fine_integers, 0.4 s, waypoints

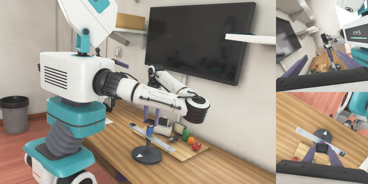R 286 -272 191, 1 0 -100, -13 99 -1, 48. L 388 63 397, -16 -99 -7, -97 17 -20, 128. Base. Camera -539 -774 600, 78 57 -26, 60 -79 9
28618,-27229,19131,-2083,31260,-77,4836,38760,6260,39674,10213,-14709,12057,12800,0,0,0

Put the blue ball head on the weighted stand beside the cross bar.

28539,-27258,18184,-2073,31258,-80,3836,38751,6262,39678,10229,-14703,12078,12800,-1,-5,-2
